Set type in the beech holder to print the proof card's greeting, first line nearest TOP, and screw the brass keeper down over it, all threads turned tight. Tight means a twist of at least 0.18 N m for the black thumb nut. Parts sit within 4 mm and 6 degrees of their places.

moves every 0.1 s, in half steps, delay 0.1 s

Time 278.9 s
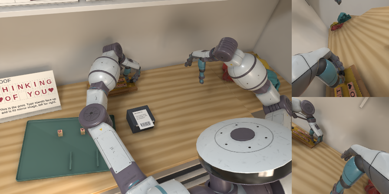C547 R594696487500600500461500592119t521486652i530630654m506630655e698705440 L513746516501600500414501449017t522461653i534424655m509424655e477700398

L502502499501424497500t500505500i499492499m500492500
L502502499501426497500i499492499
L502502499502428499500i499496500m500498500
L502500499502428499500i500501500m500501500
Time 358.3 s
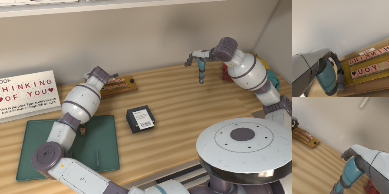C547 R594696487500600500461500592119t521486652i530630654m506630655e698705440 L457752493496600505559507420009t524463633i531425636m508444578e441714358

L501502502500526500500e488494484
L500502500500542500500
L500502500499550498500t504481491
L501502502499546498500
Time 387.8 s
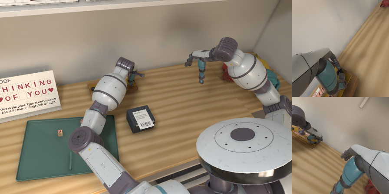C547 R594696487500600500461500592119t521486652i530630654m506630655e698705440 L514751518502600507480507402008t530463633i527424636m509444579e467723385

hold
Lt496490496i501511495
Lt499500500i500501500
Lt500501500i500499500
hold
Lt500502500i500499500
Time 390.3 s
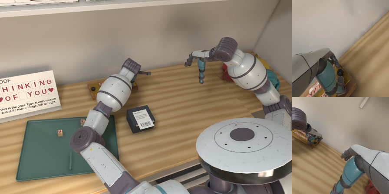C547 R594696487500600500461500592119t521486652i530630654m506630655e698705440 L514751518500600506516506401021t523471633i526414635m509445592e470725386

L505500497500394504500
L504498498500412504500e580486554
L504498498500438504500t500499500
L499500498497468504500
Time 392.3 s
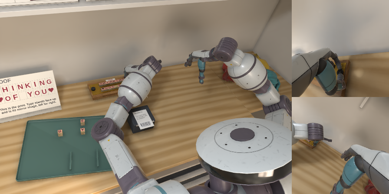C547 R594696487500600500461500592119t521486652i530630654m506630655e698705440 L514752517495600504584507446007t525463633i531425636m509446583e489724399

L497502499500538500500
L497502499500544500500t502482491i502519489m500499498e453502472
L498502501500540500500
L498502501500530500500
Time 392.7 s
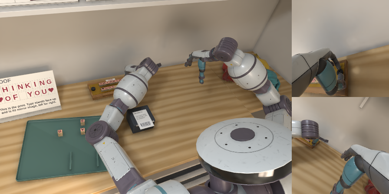C547 R594696487500600500461500592119t521486652i530630654m506630655e698705440 L514751517495600505569507428008t527463633i527425636m509445580e482725395

L500502500499518498500
hold
hold
hold
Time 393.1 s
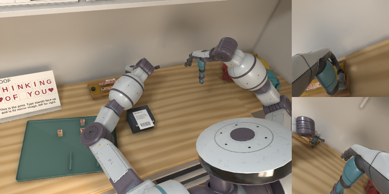C547 R594696487500600500461500592119t521486652i530630654m506630655e698705440 L513751517497600505559506419008t530463633i526425636m509445579e478725392

L500502500501514502500t496481491m500499499
L500502500501528502500
L500504500500542500500
L501504502500552500500
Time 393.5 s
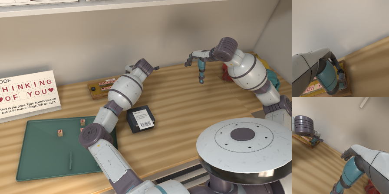C547 R594696487500600500461500592119t521486652i530630654m506630655e698705440 L513751517497600506552507415009t531463633i526424636m509444579e476725391

L500504500500548500500t493482491
L497504499500538500500
L497504499500522500500
Le489496492
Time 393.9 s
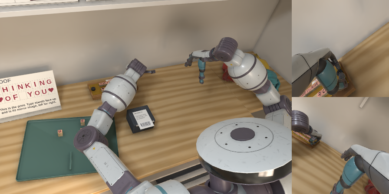C547 R594696487500600500461500592119t521486652i530630654m506630655e698705440 L514751518498600507524507403008t531463634i526424636m509444578e472726387

Lt492484491
hold
Li504519489
hold
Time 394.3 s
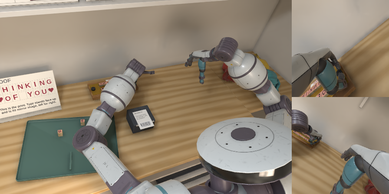C547 R595696487500600500461500592119t521486652i530630654m506630655e698705440 L514751518499600507521507402008t530463634i526424636m509444578e471725387

L492504497500502500500
L492504497500512500500t493485492i502518489
L493504499500526500500
L494502501500542500500
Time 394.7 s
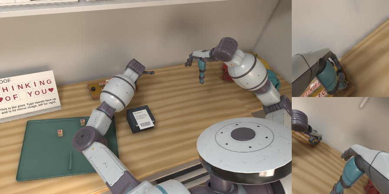C547 R594696487500600500461500592119t521486652i530630654m506630655e698705440 L515751518499600507518507402008t530462633i529425636m509444578e471725387

L492502502500550500500
L489502501500546500500
L485500501500534500500t499485494i500515493
L487500502499520498500t500491497i499505500
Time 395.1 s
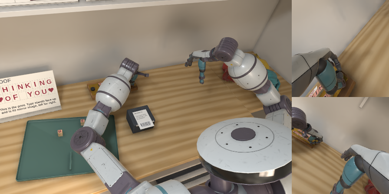C547 R595696487499600500461500592119t521486652i530630654m506630655e698705440 L516752518500600507487507401000t526455630i530438629m509444578e469725385

Lt500495499i499499502
Lt500497500i499497502
Lt500498500i499495502
Lt500500501i499494503
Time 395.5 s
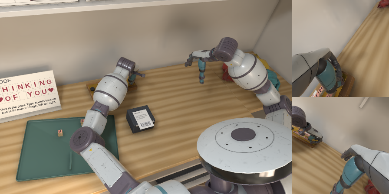C547 R594696487500600500461500592119t521486652i530630654m506630655e698705440 L515751518501600506478507403000t525453630i529437631m509444578e469724385

Lt499503503i498491505m500502514
Li498489505
Lt499506501i497485505
Lt500508500i497482504
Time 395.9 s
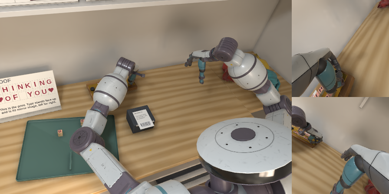C547 R594696487500600500461500592119t521486652i530630654m506630655e698705440 L515751518501600507478507403000t524455633i528432633m509446589e468724385

Lt500510500i497481502
Lt500510500i498486500m500500501
Lt500508501i500498499
L500500500500496500500t500506501i500504499
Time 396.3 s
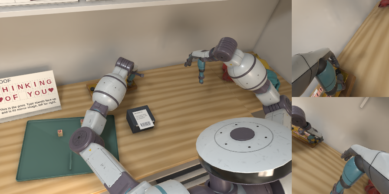C547 R594696487500600500461500592119t521486652i530630654m506630655e698705440 L514752518502600506479507402017t524465633i525410636m509446592e468724385

L496498502500478500500i501505499
L491498504500454500500t500503500e501496502
L491498504500430500500
L493498504501414502500t501500500i500501500
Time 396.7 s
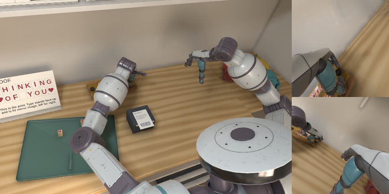C547 R594696487500600500461500592119t521486652i530630654m506630655e698705440 L513751519501600506494506400021t524471633i525414635m509446593e469724385

L496498502501402502500t501498500
L500498500501394502500t500498500e573492553
L504498498500402504500
L504496500500422504500
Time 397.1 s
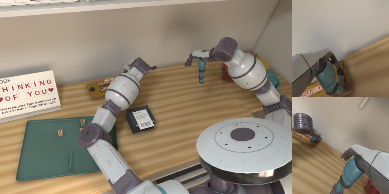C547 R594696487500600500461500592119t521486652i530630654m506630655e698705440 L511751519499600505558505418020t524470633i525414635m509446593e478724392

L504500498500450504500
L500504500
Lt500497500i500504500
Lt500493500i501507500
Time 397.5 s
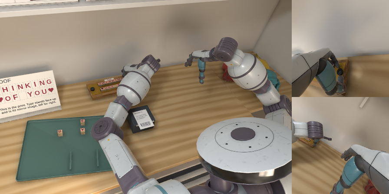C547 R594696487500600500461500592119t521486652i530630654m506630655e698705440 L512751519495600505584506446019t524470633i525415635m509446593e489723399

L502502499498500501500t500490500i501510500
Lt500490500i501505500
Li500501500
Lt501502498i501505497m500500499
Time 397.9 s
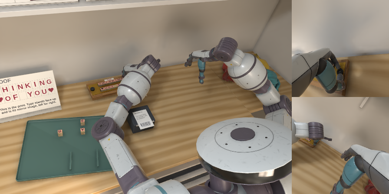C547 R594696487500600500461500592119t521486652i530630654m506630655e698705440 L512752518495600504584507446007t524462634i526422636m509446593e489723399

Lt501496495i502513494m500500496
Lt502489492i504519490
Lt502486493m500500496
Lt502482493i504519491m500500496
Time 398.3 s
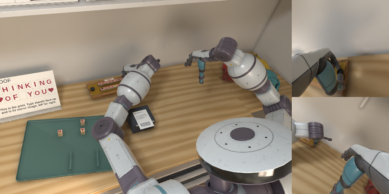C547 R594696487500600500461500592119t521486652i530630654m506630655e698705440 L511752519495600504584507447008t524463632i527424634m509446590e489723399

Lm500500496
Lm500500496
Lm500500496
L505502502500508500500
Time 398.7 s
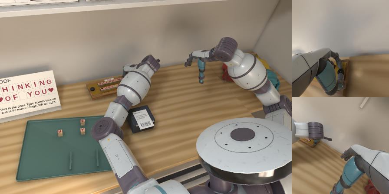C547 R594696487500600500461500592119t521486652i530630654m506630655e698705440 L511751518495600504585507447006t526462633i535425635m509446585e489723399

L504502503500518500500t501482491i495518490m500500496
L503502501500534500500e463502480
L500502500500546500500
L498502496500546500500t503482491m500499498
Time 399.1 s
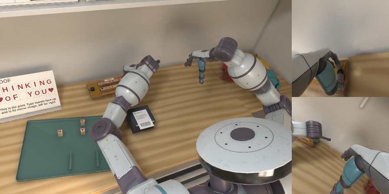C547 R594696487500600500461500592119t521486652i530630654m506630655e698705440 L512751519495600505578507438007t524462633i529424635m509446580e486723397

L498502496500538500500
L501504497499524498500
L501504497499512498500
hold
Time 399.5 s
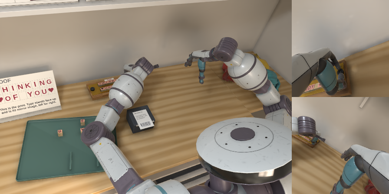C547 R594696487500600500461500592119t521486652i530630654m506630655e698705440 L511751519496600506560507420008t528463633i526424636m509445579e479724393

hold
L501504497500514500500
L500504500500528500500
L500504500500542500500e467500478
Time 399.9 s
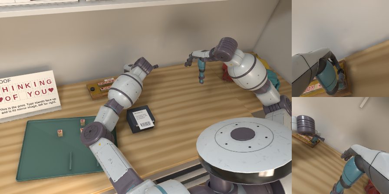C547 R594696487500600500461500592119t521486652i530630654m506630655e698705440 L511751519497600506557507418008t529463634i526424636m509445578e478724392

L501504502500552500500
L503504501500548500500t496481491
L503504501500538500500
L505506502500522500500
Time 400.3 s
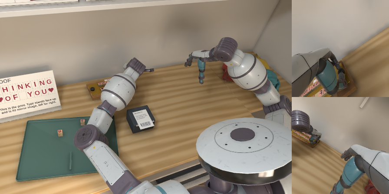C547 R594696487500600500461500592119t521486652i530630654m506630655e698705440 L510751519498600506530507405008t529462633i526424636m509445578e472724388

hold
L507506501t496483492i504520488
hold
hold
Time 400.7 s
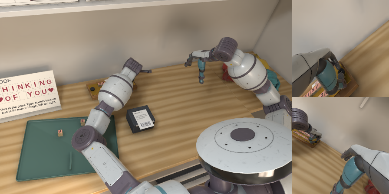C547 R594696487500600500461500592119t521486652i530630654m506630655e698705440 L510751519499600507521507403007t528462633i528424636m509445578e470724387

hold
L504508500500514500500
L503508501500528500500
L501508502498544501500
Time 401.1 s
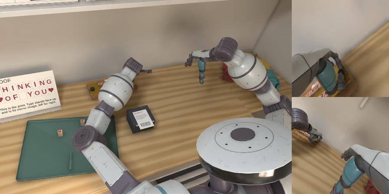C547 R594696487500600500461500592119t521486652i530630654m506630655e698705440 L511751520499600507519507402007t526462633i533425635m509445578e470724387

L501510502498552501500t499482491i497519489e485492492
L500510500500550500500
L497508499500538500500
L492506502499522498500t502480491i491515491
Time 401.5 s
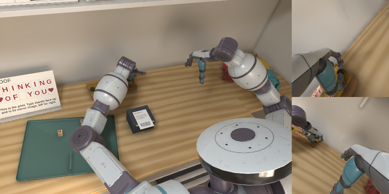C547 R595696487500600500461500592119t521486652i530630654m506630655e698705440 L512751520501600507488507401004t524462633i539429634m509445578e468723386

Lt502482492
hold
Lt502484493i491514491
Lt502486494i490513492
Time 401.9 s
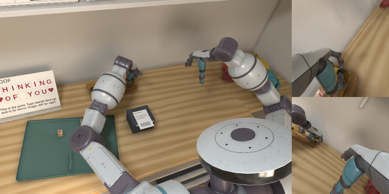C547 R594696487500600500461500592119t521486652i530630654m506630655e698705440 L512751520502600506479507402004t526462633i540429635m509445578e468722386

Lt503487494i491513492
Lt505488495i495513492
Lt503490496i501511494m500499500
Lt502491496i502510495
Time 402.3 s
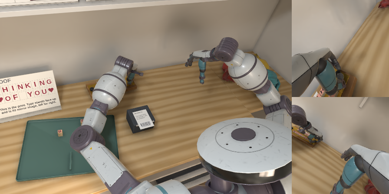C547 R595696487499600500461500592119t521486652i530630654m506630655e698705440 L513751520502600506478507403006t526461633i527426636m509445578e468723386

Lt501490496
hold
Lt500492497i501509496
Lt500497499i500504499
L488504499500498500500t500501500i499500500
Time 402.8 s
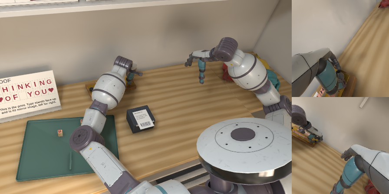C547 R594696487500600500461500592119t521486652i530630654m506630655e698705440 L512751520502600506478507403006t527461633i527426636m509444578e468723386

Li500499500
Lt500502500
Lt500502500i500500499
L493502499t500503500i500498499
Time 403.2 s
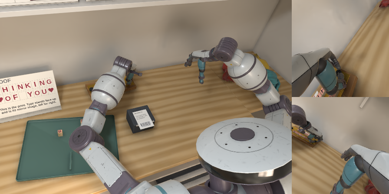C547 R594696487500600500461500592119t521486652i530630654m506630655e698705440 L512751520502600506478507403008t527462633i527423637m509444578e468723386

Lt499506500i499493499m500501503
Lt498508500i499489499m500500507
Lt498506500i499490499m500500507
Lt497503500i499497499m500500507
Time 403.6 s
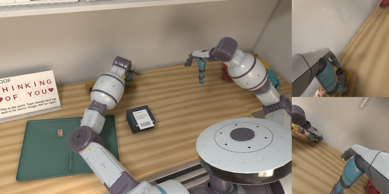C547 R594696487500600500461500592119t521486652i530630654m506630655e698705440 L511752520502600506479507403019t526469633i526415635m509444583e468723385

Li500501500m500501506
Lm500501506
hold
L500500500500498500500
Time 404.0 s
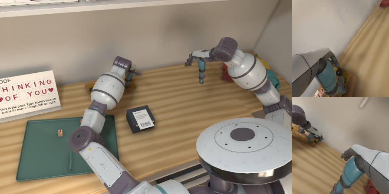C547 R594696487500600500461500592119t521486652i530630654m506630655e698705440 L511752520502600506479507403021t524471633i525414635m509445591e468723385

L502498499500480500500m500500501
L504496500500456500500
L506498499500434500500t501499500
L508500498501418502500
